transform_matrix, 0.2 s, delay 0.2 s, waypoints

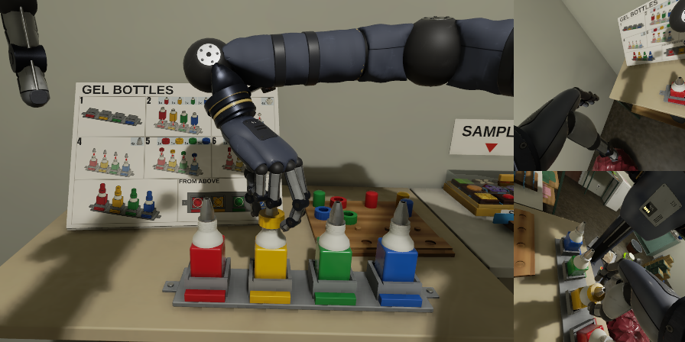R 515 -75 125, -1 0 -100, -100 0 1, 43, tips 15 18 124, 24 75 125, 6 76 125, -10 40 66, -21 39 59. L 523 227 323, 0 0 -100, -100 0 0, 96, tips 15 12 123, 21 -106 124, 4 -106 125, -13 -107 122, -28 -104 102. Base. Camera 201 323 351, 62 -72 -31, -75 -66 2
right matrix: 0.003 -1.000 -0.009 0.515 -1.000 -0.003 0.004 -0.075 -0.004 0.009 -1.000 0.125; gripper: 0.043; thumb: 0.015 0.018 0.124; index: 0.024 0.075 0.125; middle: 0.006 0.076 0.125; ring: -0.010 0.040 0.066; little: -0.021 0.039 0.059
left matrix: 0.000 -1.000 0.000 0.523 -1.000 0.000 0.000 0.227 0.000 0.000 -1.000 0.323; gripper: 0.096; thumb: 0.015 0.012 0.123; index: 0.021 -0.106 0.124; middle: 0.004 -0.106 0.125; ring: -0.013 -0.107 0.122; little: -0.028 -0.104 0.102
base: 0.000 0.000 0.000

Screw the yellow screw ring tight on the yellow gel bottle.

right matrix: 0.003 -1.000 -0.009 0.515 -1.000 -0.003 -0.001 -0.076 0.001 0.009 -1.000 0.125; gripper: 0.036; thumb: 0.015 0.023 0.124; index: 0.024 0.071 0.125; middle: 0.006 0.071 0.125; ring: -0.010 0.040 0.065; little: -0.021 0.039 0.060
